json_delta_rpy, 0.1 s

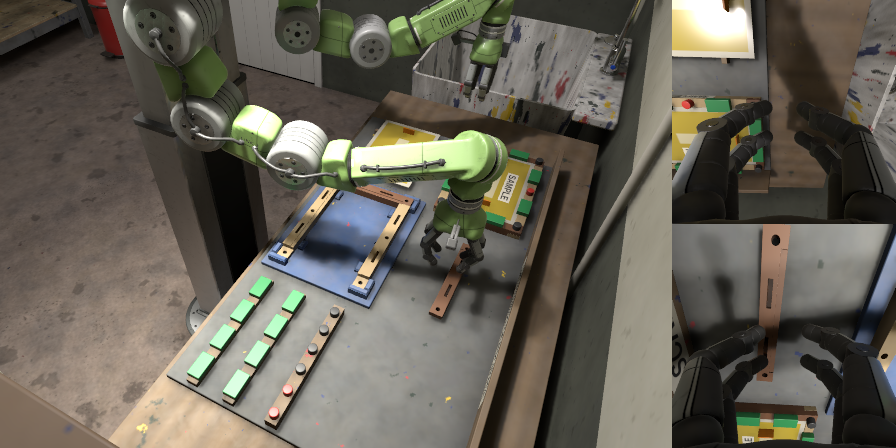R 552 -84 71, -1 0 -100, -99 -11 1, 37, tips 19 -26 146, 18 26 147, -18 26 146, -18 -26 147. L 456 413 152, 0 0 -100, 0 100 0, 24, tips 18 20 146, 18 -20 147, -18 -20 147, -18 20 147. Base. Camera 628 -740 813, -31 62 -72, 89 45 0

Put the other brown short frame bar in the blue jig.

{"right": {"position": {"x": 5.2, "y": -3.2, "z": -4.3}, "rotation": {"roll": 0.0, "pitch": 0.0, "yaw": -1.9}}}
